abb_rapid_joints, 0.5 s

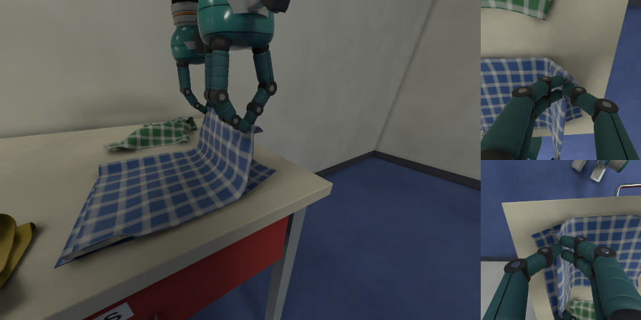R joints 130 41 -93 106 -76 78 149, 426 -5 926, 5 -7 -100, -50 86 -9, 0, tips 0 -7 143, 12 7 145, -12 7 145. L joints 117 48 -86 80 -81 79 -4, 594 88 925, 10 -5 -99, 49 -87 10, 0, tips 0 11 146, 12 -3 147, -12 -4 147. Torso joints 414. Base. Head 0 26. Camera 192 1 975, 90 0 -44, 0 -100 0
T_ROB_R: MoveAbsJ [129.6,41.2,-93.2,106.2,-75.5,77.6,148.7], vmax, fine, tool0;
T_ROB_R: g_MoveTo 0.0;
T_ROB_R: Set_thumb [0.0,-7.0,143.2];
T_ROB_R: Set_index [11.5,6.9,145.0];
T_ROB_R: Set_middle [-11.5,6.8,145.4];
T_ROB_L: MoveAbsJ [116.9,48.3,-85.5,79.8,-80.9,78.9,-4.3], vmax, fine, tool0;
T_ROB_L: g_MoveTo 0.0;
T_ROB_L: Set_thumb [0.0,11.3,145.7];
T_ROB_L: Set_index [11.5,-3.3,147.0];
T_ROB_L: Set_middle [-11.5,-3.7,146.5];
Set_torso [413.9];
Set_base [0.0,0.0,0.0];
Set_head [0.0,25.8];

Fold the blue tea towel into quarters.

T_ROB_R: MoveAbsJ [129.7,41.1,-93.1,106.2,-75.4,77.7,148.9], vmax, fine, tool0;
T_ROB_R: g_MoveTo 0.3;
T_ROB_R: Set_thumb [0.0,-1.9,141.1];
T_ROB_R: Set_index [11.5,3.8,144.0];
T_ROB_R: Set_middle [-11.5,3.9,143.7];
T_ROB_L: MoveAbsJ [116.8,48.4,-85.4,79.8,-80.8,79.0,-4.3], vmax, fine, tool0;
T_ROB_L: Set_thumb [0.0,-0.6,140.5];
T_ROB_L: Set_index [11.5,6.0,142.6];
T_ROB_L: Set_middle [-11.5,4.3,142.9];
Set_base [0.5,-0.8,0.0];
